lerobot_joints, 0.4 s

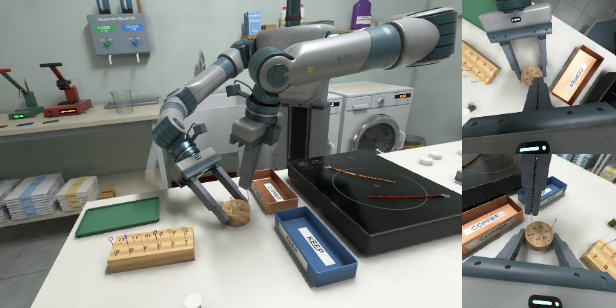R joints 68 8 -71 57 -77 56 -56, 730 156 24, 0 77 -64, 100 0 0, 69. L joints 95 34 -100 80 106 -73 -48, 707 179 95, 0 -26 -97, -100 0 0, 1. Torso joints 665. Camera 1142 474 382, -73 -56 -38, -59 81 -6
{"right_j1.pos": 67.6, "right_j2.pos": 7.6, "right_j3.pos": -71.4, "right_j4.pos": 57.5, "right_j5.pos": -77.3, "right_j6.pos": 56.4, "right_j7.pos": -56.4, "right_grip.pos": 54, "left_j1.pos": 94.7, "left_j2.pos": 34.5, "left_j3.pos": -100.3, "left_j4.pos": 79.6, "left_j5.pos": 106.2, "left_j6.pos": -73.0, "left_j7.pos": -47.7, "left_grip.pos": 1, "t1.pos": 664.8}

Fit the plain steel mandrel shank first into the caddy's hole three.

{"right_j1.pos": 67.6, "right_j2.pos": 7.5, "right_j3.pos": -71.4, "right_j4.pos": 57.3, "right_j5.pos": -77.3, "right_j6.pos": 56.5, "right_j7.pos": -56.4, "right_grip.pos": 46, "left_j1.pos": 94.4, "left_j2.pos": 34.6, "left_j3.pos": -100.4, "left_j4.pos": 80.0, "left_j5.pos": 105.5, "left_j6.pos": -72.3, "left_j7.pos": -47.4, "left_grip.pos": 0, "t1.pos": 664.7}
